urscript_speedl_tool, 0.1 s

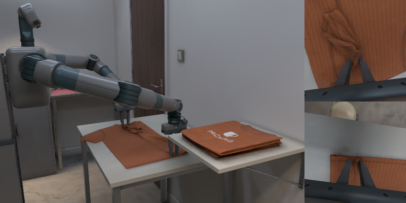R 108 593 1343, 0 100 0, -91 0 -41, 25. L -196 590 1794, 0 100 0, -91 0 -41, 28. Base. Camera 1411, 0 23 97, 100 1 0

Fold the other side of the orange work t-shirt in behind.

speedl(in_tool([-0.001, -0.012, 0.001, 0.00, 0.00, 0.00]), a=5) # right
rq_move(217) # right
speedl(in_tool([0.008, -0.012, 0.002, 0.00, 0.00, 0.00]), a=5) # left
rq_move(208) # left
set_base([0.000, 0.000, 0.00])
